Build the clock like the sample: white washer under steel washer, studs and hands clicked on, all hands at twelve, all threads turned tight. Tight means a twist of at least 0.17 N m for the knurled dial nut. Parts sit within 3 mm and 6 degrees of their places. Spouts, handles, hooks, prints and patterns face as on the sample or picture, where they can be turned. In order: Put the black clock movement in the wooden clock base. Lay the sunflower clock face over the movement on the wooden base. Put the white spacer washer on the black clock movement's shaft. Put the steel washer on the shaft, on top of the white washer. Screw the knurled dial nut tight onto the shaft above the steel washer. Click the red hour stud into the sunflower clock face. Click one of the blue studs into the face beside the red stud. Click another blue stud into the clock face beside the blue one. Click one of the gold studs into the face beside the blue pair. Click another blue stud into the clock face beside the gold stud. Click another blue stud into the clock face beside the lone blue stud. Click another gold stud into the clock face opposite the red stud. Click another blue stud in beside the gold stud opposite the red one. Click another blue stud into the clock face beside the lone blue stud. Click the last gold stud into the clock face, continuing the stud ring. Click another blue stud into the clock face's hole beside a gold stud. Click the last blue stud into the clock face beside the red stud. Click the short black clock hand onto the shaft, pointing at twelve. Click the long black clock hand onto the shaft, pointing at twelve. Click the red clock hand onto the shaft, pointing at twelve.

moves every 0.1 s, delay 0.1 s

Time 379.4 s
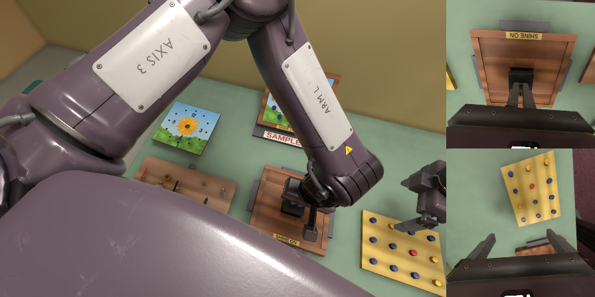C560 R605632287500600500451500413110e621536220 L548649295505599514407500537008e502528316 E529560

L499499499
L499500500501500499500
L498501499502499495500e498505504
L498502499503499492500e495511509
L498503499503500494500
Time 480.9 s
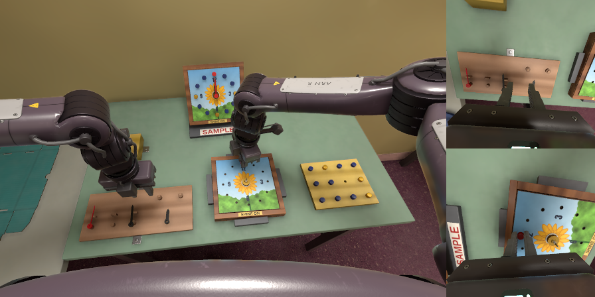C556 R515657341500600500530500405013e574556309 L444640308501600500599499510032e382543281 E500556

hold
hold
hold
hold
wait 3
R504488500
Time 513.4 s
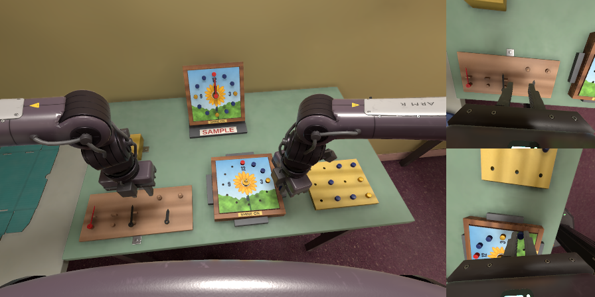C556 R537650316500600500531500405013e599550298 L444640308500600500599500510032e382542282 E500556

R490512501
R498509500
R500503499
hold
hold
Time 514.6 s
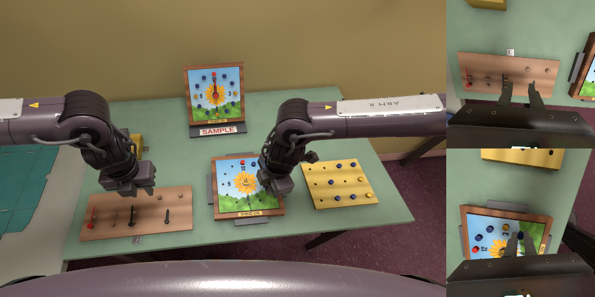C556 R532654317500600500530500405013e596553300 L444640308500600500599499510032e382542282 E500556

hold
R500501499
R500504499
R501505499
R501504499
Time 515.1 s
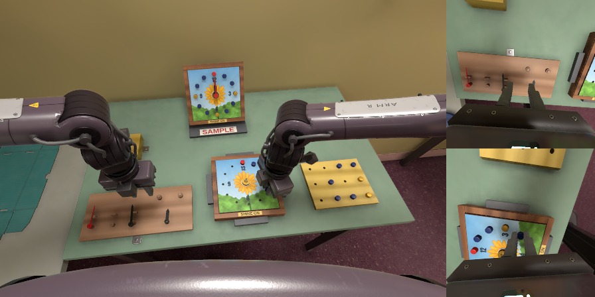C556 R532655316500600500531500405013e596553300 L444640308500600500599499510032e382542282 E500556

R501504499
R500504499
R500503499
hold
hold
R501505499
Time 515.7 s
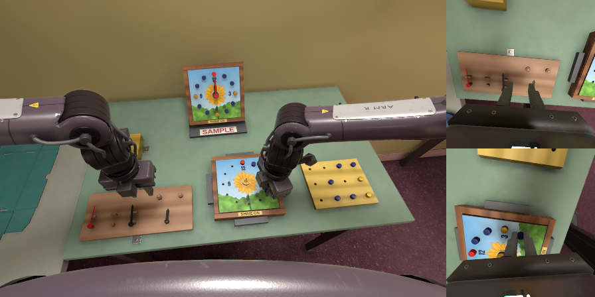C556 R532657317500600500531500405013e596554300 L444640308500600500599499510032e382542282 E500556

R501509499
R501511499
R501513499
R501514499
R501513499
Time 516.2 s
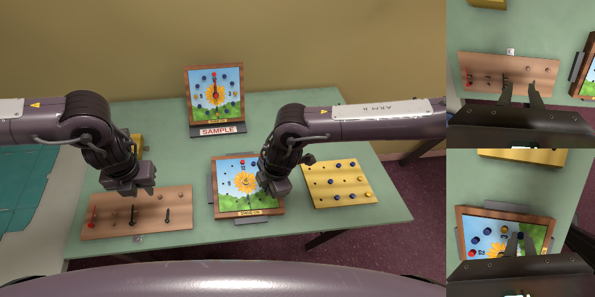C556 R532658318500600501531501405013e596555301 L445640309501600501599499510032e382542283 E500556

R501507499
R501501499
R501500499
hold
hold
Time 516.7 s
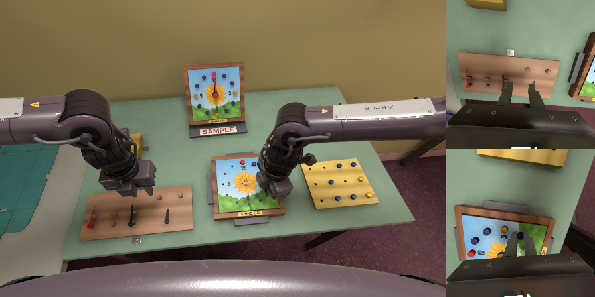C556 R532657316500600500531500405013e596555300 L444640309501600500599499510032e382542282 E500556

hold
R501500499500500500511
hold
hold
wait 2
R500499499
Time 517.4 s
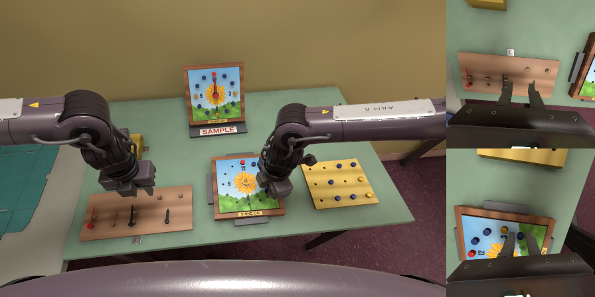C556 R532657316500600500531500405024e596555300 L444640308500600500599499510032e382542282 E500556

hold
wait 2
R502489499
R507479499e507486496
R522481497
R536488496
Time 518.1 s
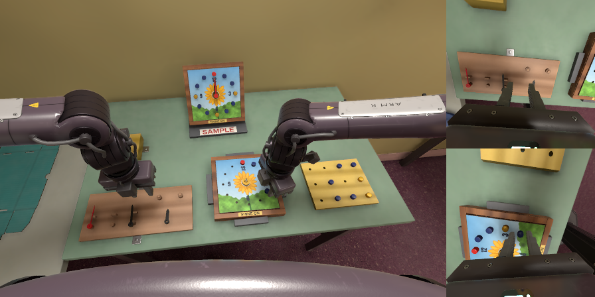C556 R533653316500600500530500405024e598552299 L444640308501600500599499510032e382542282 E500556

R547494495
R552499495
R553501496
R552501495
R551501495e522497462
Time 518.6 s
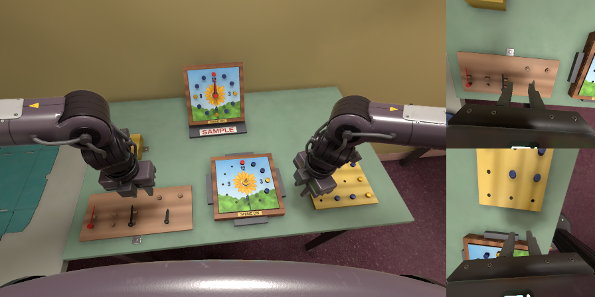C556 R558650315500600500531500405024e616550281 L444640308500600500599499510032e382542282 E500556

R551502495
R546505496
R538510496
R523515498
R509518499
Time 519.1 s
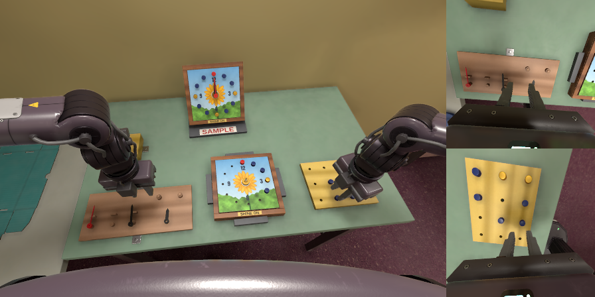C556 R585653313500600500531500405024e626550261 L444640309500600500599500510032e382542282 E500556

R501515500
R499512499
R499509498
R500507498
hold
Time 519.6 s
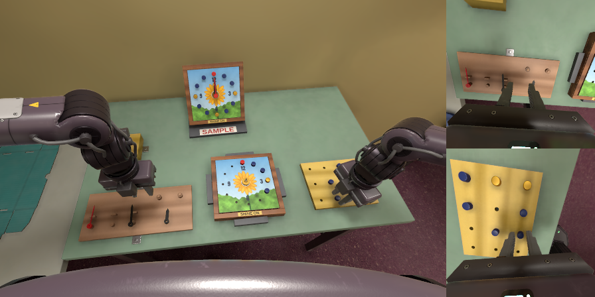C556 R586661312500600500531500405024e625552263 L444640309500600500599500510032e382542282 E500556

hold
hold
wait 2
R498499499
hold
hold
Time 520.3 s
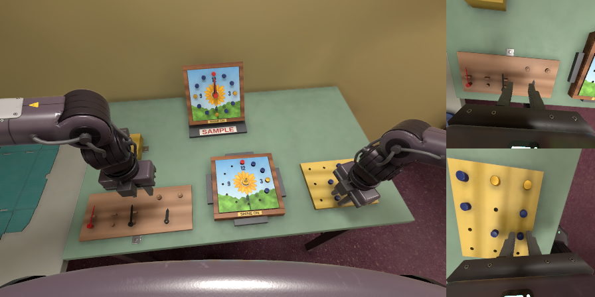C556 R586662312500600500531500405024e625552263 L444640309500600500599500510032e382542282 E500556

hold
R500500499500500500476
hold
hold
hold
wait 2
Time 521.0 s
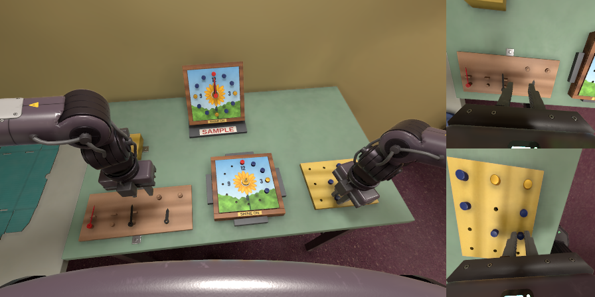C556 R586662312500600500531500405014e625552263 L444640309500600500599500510032e382542282 E500556

hold
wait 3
R499488499
R497477499
R486473498
R473475498e494493513
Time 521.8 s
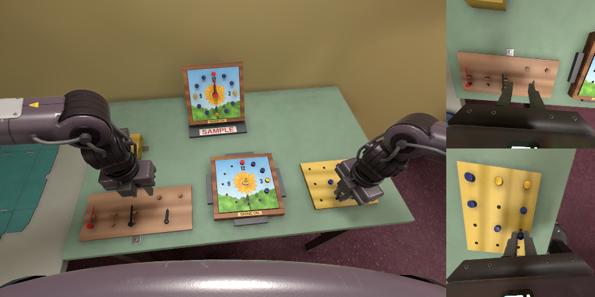C556 R583654312500600500531500405013e625551261 L444640309500600500599500510032e382542282 E500556

R460485498e489492527
R452494497
R449498496
R448499496
R449498496
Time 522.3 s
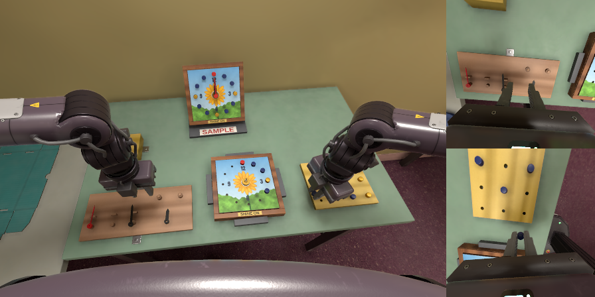C556 R558650311500600500531500405013e617549279 L444640308500600500599500510032e382542282 E500556

R449498497e467500540
R450499497e464501539
R452499497e463503535
R458501497
R466504497
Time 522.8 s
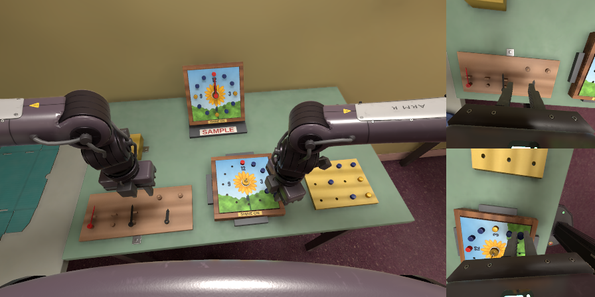C556 R534650310500600500531500405013e602550296 L444640308500600500599500510032e382542282 E500556

R479509498
R491511499
R498508499
hold
hold
